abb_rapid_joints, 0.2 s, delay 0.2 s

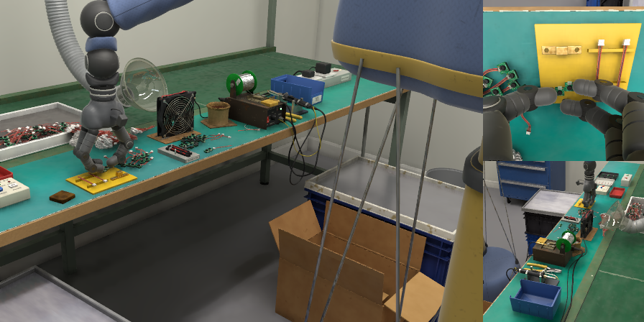R joints 75 -4 -110 62 -65 -5 69, 773 205 14, 0 3 -100, 2 100 3, 11, tips 0 -20 159, 15 21 161, -15 6 159. Torso joints 850. Camera -361 928 574, 63 -68 -37, -72 -69 4
MoveAbsJ [74.8,-3.9,-109.8,62.3,-64.7,-4.7,68.9], vmax, fine, tool0;
g_MoveTo 11.4;
Set_thumb [0.0,-20.1,159.1];
Set_index [15.2,21.1,160.6];
Set_middle [-15.2,6.3,159.0];
Set_torso [850.2];

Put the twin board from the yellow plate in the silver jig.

MoveAbsJ [76.5,0.0,-108.5,67.7,-66.0,-5.4,69.9], vmax, fine, tool0;
g_MoveTo 0.0;
Set_thumb [0.0,-16.6,157.0];
Set_index [15.2,17.4,158.8];
Set_middle [-15.2,6.0,158.7];
